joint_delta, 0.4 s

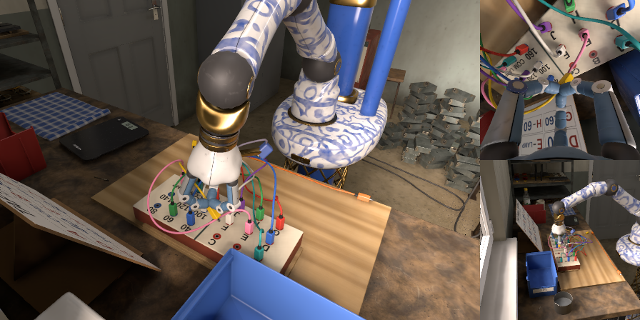R joints 5 46 18 66 -22 74 -10, 631 6 122, -2 -15 -99, 91 41 -9, 1, tips 0 -8 133, 5 4 130, -8 7 133. Torso joints 576. Base. Camera 968 263 521, -71 -41 -58, -52 85 3

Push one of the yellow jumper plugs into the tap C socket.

R484512486518480474520499t500506496i496497497m507494494 B500500500
